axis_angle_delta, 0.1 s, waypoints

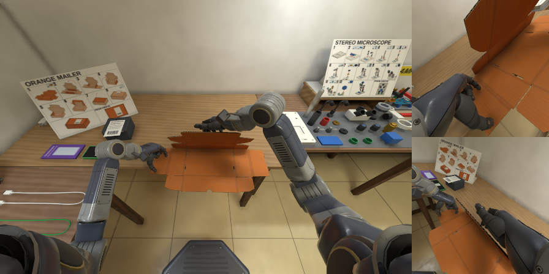R 452 -22 953, -17 30 -94, 89 45 -1, 0, tips 64 96 80, 23 80 104, 5 84 111, -14 78 106, -32 68 91. L 482 209 777, -8 -20 -98, -92 39 -1, 50, tips 16 -1 124, 16 -88 126, 6 -43 72, -9 -41 65, -21 -39 59. Base. Head 0 48. Camera 107 -2 1362, 67 0 -74, 0 -100 0

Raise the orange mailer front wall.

right position: -0.5 0.4 -4.7; rotation: 0.12 0.84 0.52 1.1; index: 0.0 0.1 0.1; middle: 0.0 0.0 0.0; ring: 0.0 0.0 0.0; little: 0.0 0.1 0.0
left position: -0.3 -0.2 -2.1; rotation: -0.44 0.90 0.03 0.7; gripper: 4.9; thumb: -0.1 -0.3 0.1; index: -0.1 -0.2 0.0; middle: 0.0 0.0 -0.1; ring: 0.0 0.0 -0.1; little: 0.0 0.0 -0.1
base: -0.1 -0.1 0.0
head: 0.1 0.0
